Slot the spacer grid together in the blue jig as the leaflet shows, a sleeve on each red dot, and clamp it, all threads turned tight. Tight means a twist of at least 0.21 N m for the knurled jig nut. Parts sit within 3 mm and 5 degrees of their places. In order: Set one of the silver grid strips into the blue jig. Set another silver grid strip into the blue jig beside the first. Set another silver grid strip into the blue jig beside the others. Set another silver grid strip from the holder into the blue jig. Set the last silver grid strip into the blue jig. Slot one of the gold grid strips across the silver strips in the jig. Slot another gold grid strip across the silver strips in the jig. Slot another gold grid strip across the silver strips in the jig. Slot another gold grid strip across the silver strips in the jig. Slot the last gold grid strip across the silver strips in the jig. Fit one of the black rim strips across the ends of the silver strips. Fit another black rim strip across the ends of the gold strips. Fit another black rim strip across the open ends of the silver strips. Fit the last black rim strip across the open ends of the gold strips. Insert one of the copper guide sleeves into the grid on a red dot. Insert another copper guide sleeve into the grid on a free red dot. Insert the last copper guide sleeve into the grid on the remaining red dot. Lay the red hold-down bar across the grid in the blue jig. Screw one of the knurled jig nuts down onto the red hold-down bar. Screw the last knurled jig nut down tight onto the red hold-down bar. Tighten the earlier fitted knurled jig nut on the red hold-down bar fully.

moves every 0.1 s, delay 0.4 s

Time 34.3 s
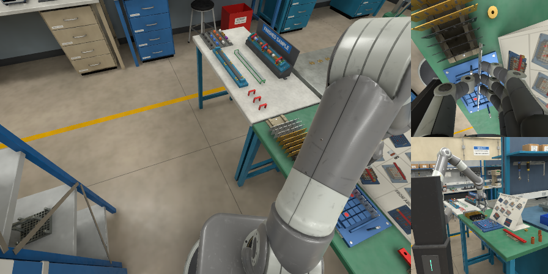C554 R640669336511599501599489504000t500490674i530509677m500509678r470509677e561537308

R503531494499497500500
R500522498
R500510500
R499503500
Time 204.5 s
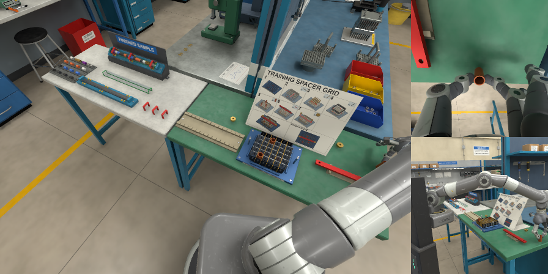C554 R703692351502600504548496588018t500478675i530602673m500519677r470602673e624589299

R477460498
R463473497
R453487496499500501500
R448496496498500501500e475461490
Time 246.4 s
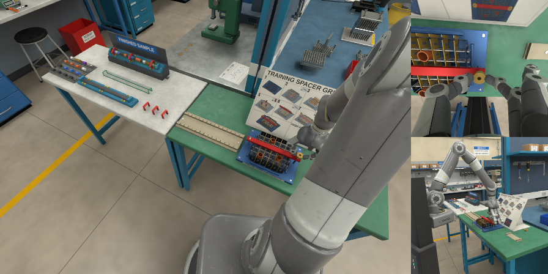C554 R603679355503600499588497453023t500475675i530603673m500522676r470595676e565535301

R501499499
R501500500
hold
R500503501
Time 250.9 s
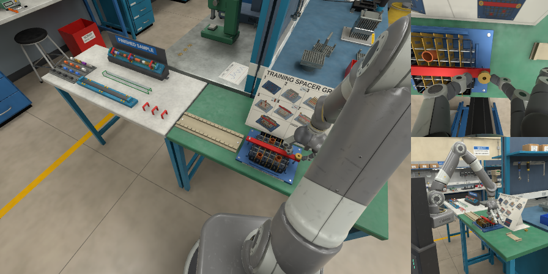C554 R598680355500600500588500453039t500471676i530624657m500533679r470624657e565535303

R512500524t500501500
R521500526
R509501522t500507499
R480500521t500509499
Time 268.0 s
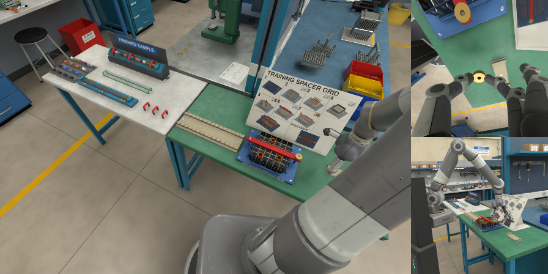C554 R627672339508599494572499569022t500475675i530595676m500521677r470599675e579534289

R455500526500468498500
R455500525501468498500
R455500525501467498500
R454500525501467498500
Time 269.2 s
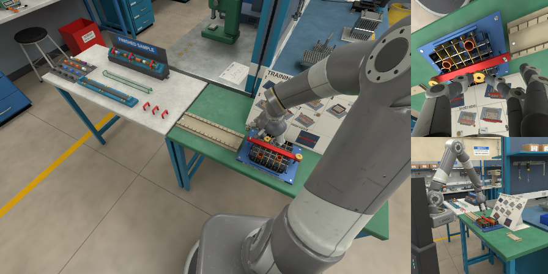C554 R566672374514598516433497574022t500475676i530595676m500520677r470599675e562531296

R496506502
Rt500509497m500487495
Rt500505498i500499500m500492497
R501500500t500504499i500501500m500494498r500500499
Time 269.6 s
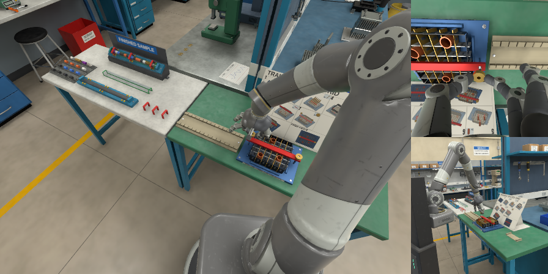C554 R553675381509597522413497548022t500475676i530595676m500520677r470599675e563534301

Ri500502499r500501499
Ri500503499r500500499
Rr500499500
hold
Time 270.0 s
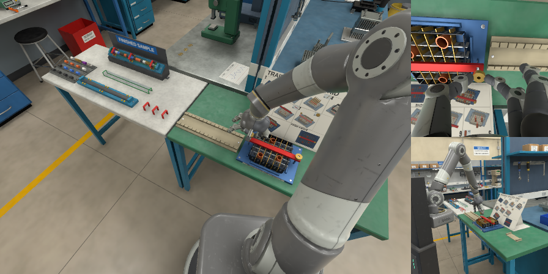C554 R552676382509597523412496548023t500474676i530594676m500520677r470599675e563535303

R500501500500500499500
R501503500500500497500
R501504501500499497500
R500504501
R500503500
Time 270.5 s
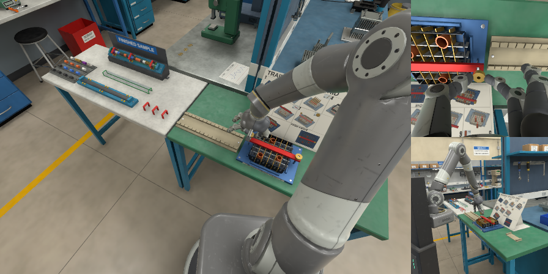C554 R552676382509597523412497548023t500474676i530597675m500521677r470598675e563535303

R501502499
R501502499t500506498m500492497r500499501
R501502500t500507498i500499500m500490497r500498501
Rt500508497i500498501m500488496
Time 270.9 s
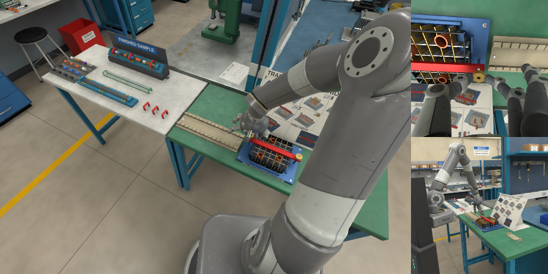C554 R552678382511597523412499547023t500474676i530597675m500521677r470598675e561535305

R500502500t500509497m500486495r500498501
R499502500t500510497m500485495
Rt500510497m500484494
R499502499i500499500r500499500
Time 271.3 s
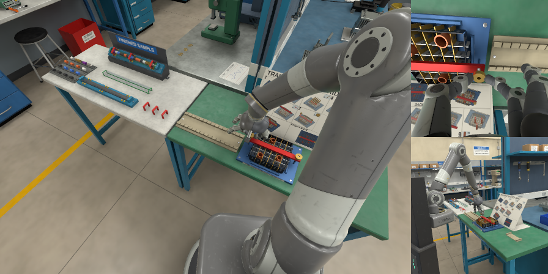C554 R553678382511597523412499547023t500475676i530596675m500521677r470597675e561535305

R499502498
hold
R500501500
hold
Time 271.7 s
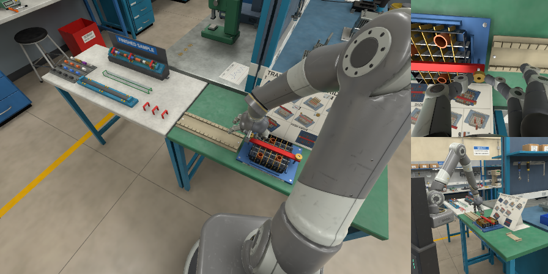C554 R552678382511597523412499547022t500475675i530595676m500521677r470595676e561535305

hold
hold
hold
hold
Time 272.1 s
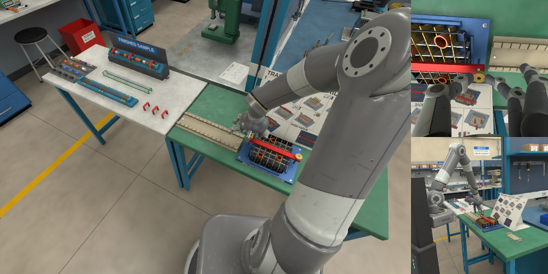C554 R552678382512597523412499547022t500475675i530594676m500520677r470594676e561535305

R499497499
R500494499
R501494500t500509497m500487495
Rt500505499m500492498
Rt500504499i500501500m500494498r500501500
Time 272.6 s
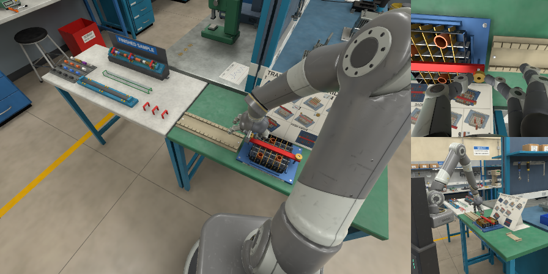C554 R552678382511597523412499547022t500475675i530594676m500521677r470594676e561535305

Ri500502499r500502499
hold
Ri500502499r500502499
hold
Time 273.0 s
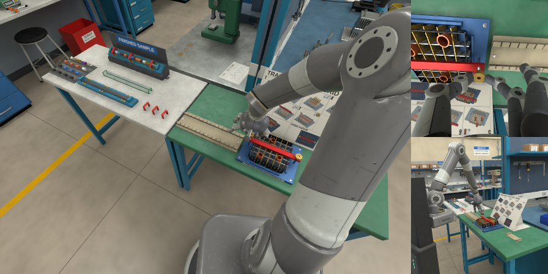C554 R552676382511597523412499547023t500475676i530594676m500521677r470594676e561534303

hold
R500500499499501499500
R500501499
R499503499500500499500
R500503499500500499500
R500503499
R501502500
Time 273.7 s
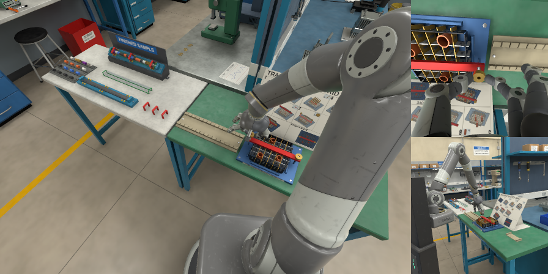C554 R552676382512597522412500548023t500474676i530597675m500521677r470597675e561535304

hold
hold
R499500501
hold
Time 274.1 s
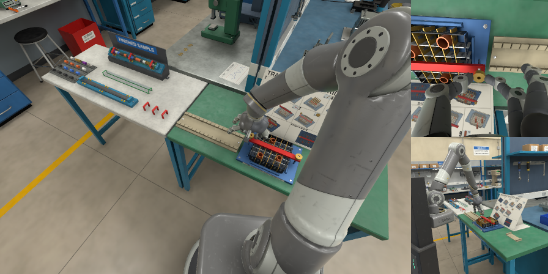C554 R552677381513597522412501548023t500474676i530597675m500521677r470597675e560535305

hold
R499500500
R499500499
R499500499
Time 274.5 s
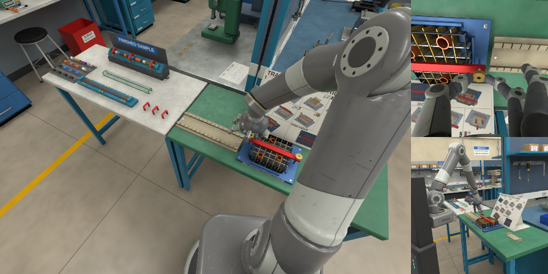C554 R552678382513597522412501548023t500474676i530597675m500521677r470597675e560535305

R500500499
hold
hold
R500501500
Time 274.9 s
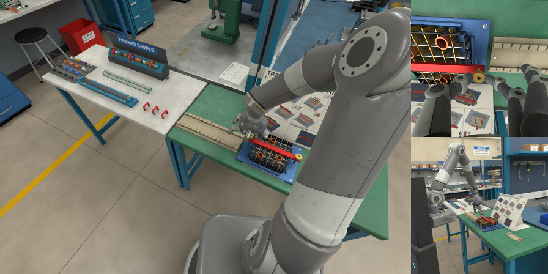C554 R552678382513597522412501548023t500474676i530597675m500521677r470597675e560535305

R500503501
R500504501
R500503500
hold
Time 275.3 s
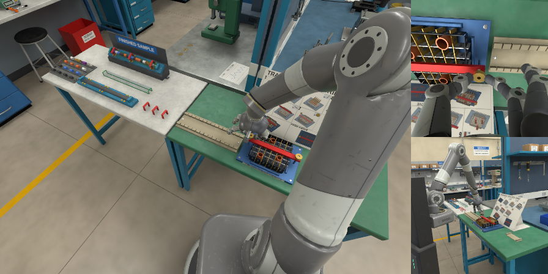C554 R552678381513597522412501548023t500474676i530597675m500521677r470597675e560535305

R500501500
R500500500t500506498m500492497
Rt500505499m500493498
Rt500502499m500497499
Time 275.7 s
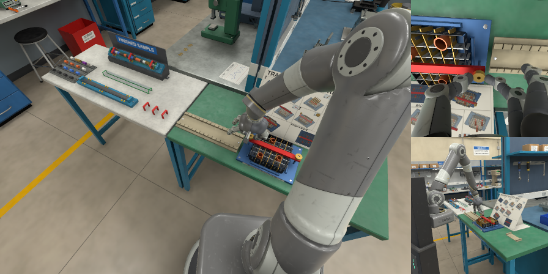C554 R552679382513597522412501548023t500474676i530597675m500521677r470597675e560536306

Rt500499500m500500501
R500500500t500498500m500502500
Rt500497500m500503500
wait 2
Ri500510495m500502500r500510495
Ri500519489r500519489
R502500503497500501500i500520488m500502501r500520488
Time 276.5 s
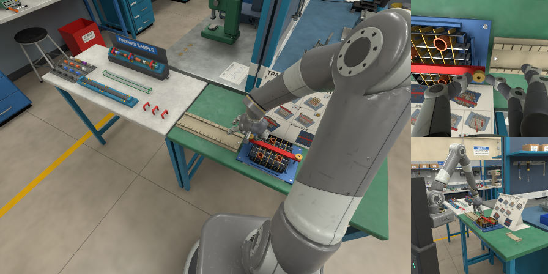C554 R552679382513597522412501548027t500472676i530597675m500523677r470597675e560536306

R505501508491500505500i500516489m500502501r500516489
R508501512487500508500i500510492r500510492
R509501513486500509500i500506495r500506495
R501501513489500507500
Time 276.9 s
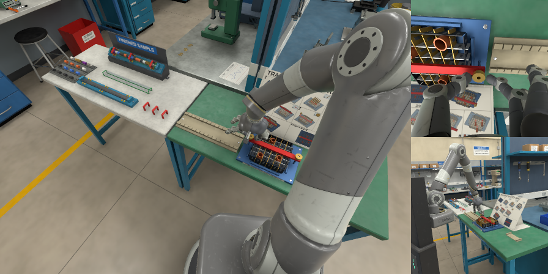C554 R552680382513597522412501548031t500471676i530610668m500525677r470610668e560536306

R489500514i500504497r500503497
R485500505i500502498
R490500486
R490500475
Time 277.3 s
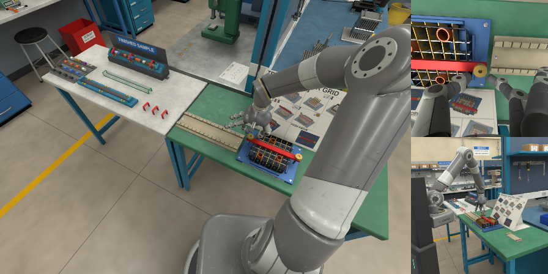C554 R555680386502600503412500548033t500471676i530622660m500527678r470622659e571543312

R479501473499501501500
R486500478t500506499
R514500479t500508498
R530500487
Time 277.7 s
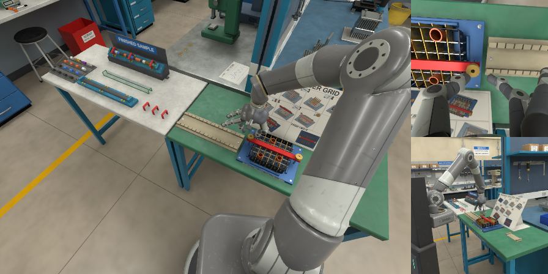C554 R551680385501600501412501547037t500467677i530624657m500527678r470624657e571546314

R522500507t500501500
R512500522
R519500526
R512500522m500493498
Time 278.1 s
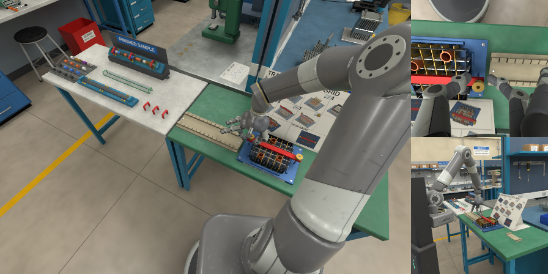C554 R552680376501600501412501548033t500471676i530624657m500527678r470625657e571541309

R485500522m500492498e496511517
R470500513m500496499
R479501492m500499500
R488500477m500501501
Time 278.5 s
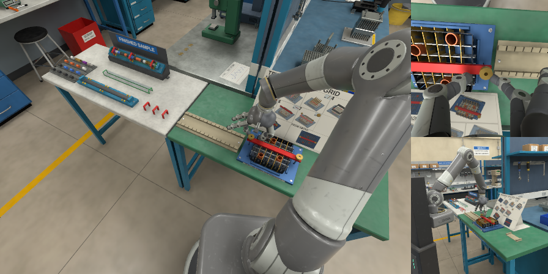C554 R559680383500600500412500548038t500471676i530624657m500532679r470625657e575544311

R480500473t500503499m500501500
R486500477t500506498m500501500
R514500478t500508498
R531500487
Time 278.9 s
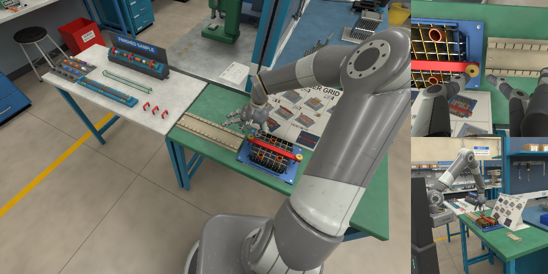C554 R551680385501600500412501548036t500466677i530624657m500526678r470625657e572546314

R522499508t500501500
R512500522
R519500526
R512501522m500493499
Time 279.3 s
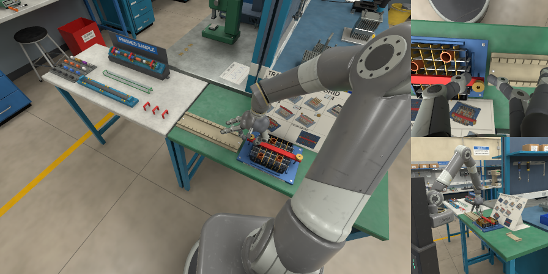C554 R552680376501600501412501548033t500470676i530624657m500527678r470625657e571541309

R486500522m500491498
R469500513m500495499
R478500492m500499500
R488500477m500501500
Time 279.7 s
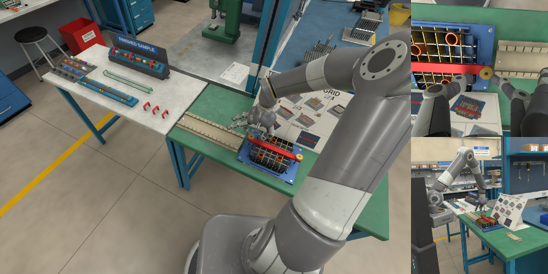C554 R559680383500600500412500548038t500471676i530624657m500533679r470625657e575544311

R480501473e494491491
R486500477t500506499m500501500
R514500478t500508498
R531500487
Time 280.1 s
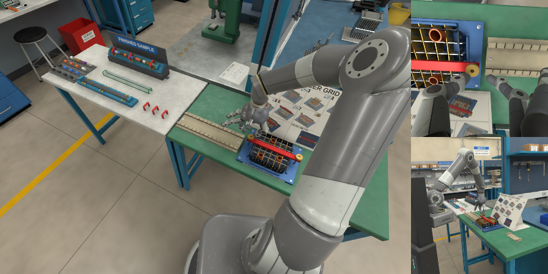C554 R551680385501600501412501548036t500466677i530624657m500526678r470625657e571546314

R522499508t500501500
R512500523
R519500527
R512500522m500493499
